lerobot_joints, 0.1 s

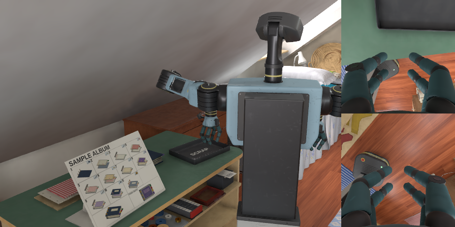R joints 102 44 -125 101 -86 62 -62, 469 -211 143, 0 0 -100, 42 -91 0, 20, tips 19 -18 131, 19 18 131, -19 18 131, -19 -18 131. L joints 101 54 -125 98 -87 64 7, 478 285 141, 0 0 -100, 83 -56 0, 38, tips 19 27 131, 19 -27 131, -19 -27 131, -19 27 131. Torso joints 787. Base. Camera -1358 36 850, 93 23 -29, 23 -97 -3
{"right_j1.pos": 102.2, "right_j2.pos": 44.3, "right_j3.pos": -125.3, "right_j4.pos": 101.2, "right_j5.pos": -86.1, "right_j6.pos": 62.1, "right_j7.pos": -61.6, "right_grip.pos": 18, "right_thumb_x.pos": 18.6, "right_thumb_y.pos": -18.1, "right_thumb_z.pos": 130.8, "right_index_x.pos": 18.6, "right_index_y.pos": 18.2, "right_index_z.pos": 130.9, "right_middle_x.pos": -18.6, "right_middle_y.pos": 18.3, "right_middle_z.pos": 130.9, "right_ring_x.pos": -18.6, "right_ring_y.pos": -18.3, "right_ring_z.pos": 130.9, "left_j1.pos": 101.2, "left_j2.pos": 53.7, "left_j3.pos": -124.6, "left_j4.pos": 97.8, "left_j5.pos": -86.6, "left_j6.pos": 63.8, "left_j7.pos": 7.3, "left_grip.pos": 34, "left_thumb_x.pos": 18.6, "left_thumb_y.pos": 26.9, "left_thumb_z.pos": 131.5, "left_index_x.pos": 18.6, "left_index_y.pos": -26.8, "left_index_z.pos": 131.1, "left_middle_x.pos": -18.6, "left_middle_y.pos": -26.9, "left_middle_z.pos": 131.1, "left_ring_x.pos": -18.6, "left_ring_y.pos": 26.9, "left_ring_z.pos": 131.1, "t1.pos": 786.7, "forward.pos": 0.0, "left.pos": 0.0, "turn_left.pos": 0.0}

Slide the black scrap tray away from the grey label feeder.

{"right_j1.pos": 102.3, "right_j2.pos": 44.4, "right_j3.pos": -125.4, "right_j4.pos": 101.3, "right_j5.pos": -86.2, "right_j6.pos": 62.0, "right_j7.pos": -61.5, "right_grip.pos": 18, "right_thumb_x.pos": 18.6, "right_thumb_y.pos": -18.4, "right_thumb_z.pos": 130.3, "right_index_x.pos": 18.6, "right_index_y.pos": 18.4, "right_index_z.pos": 130.5, "right_middle_x.pos": -18.6, "right_middle_y.pos": 18.4, "right_middle_z.pos": 130.5, "right_ring_x.pos": -18.6, "right_ring_y.pos": -18.4, "right_ring_z.pos": 130.5, "left_j1.pos": 101.3, "left_j2.pos": 53.7, "left_j3.pos": -124.6, "left_j4.pos": 97.9, "left_j5.pos": -86.7, "left_j6.pos": 63.8, "left_j7.pos": 7.4, "left_grip.pos": 34, "left_thumb_x.pos": 18.6, "left_thumb_y.pos": 27.1, "left_thumb_z.pos": 131.5, "left_index_x.pos": 18.6, "left_index_y.pos": -27.5, "left_index_z.pos": 131.6, "left_middle_x.pos": -18.6, "left_middle_y.pos": -27.5, "left_middle_z.pos": 131.6, "left_ring_x.pos": -18.6, "left_ring_y.pos": 27.6, "left_ring_z.pos": 131.6, "t1.pos": 786.7, "forward.pos": 11.4, "left.pos": 51.9, "turn_left.pos": 0.1}
